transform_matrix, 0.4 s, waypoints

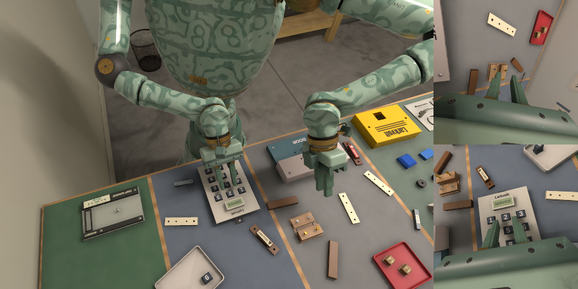R 383 183 54, 46 38 -80, 63 -77 0, 27. L 343 430 121, 44 35 -82, 65 51 57, 21. Base. Camera 704 267 738, -53 -20 -83, -35 94 0
right matrix: 0.620 0.633 0.464 0.383 0.504 -0.774 0.383 0.183 0.601 -0.004 -0.799 0.054; gripper: 0.027
left matrix: -0.622 0.646 0.442 0.343 0.783 0.511 0.354 0.430 0.003 0.567 -0.824 0.121; gripper: 0.021
base: 0.000 0.000 0.000

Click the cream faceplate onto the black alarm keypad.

right matrix: 0.621 0.633 0.463 0.381 0.505 -0.774 0.380 0.181 0.599 -0.002 -0.801 0.050
left matrix: -0.622 0.646 0.442 0.343 0.783 0.512 0.354 0.430 0.002 0.566 -0.824 0.121
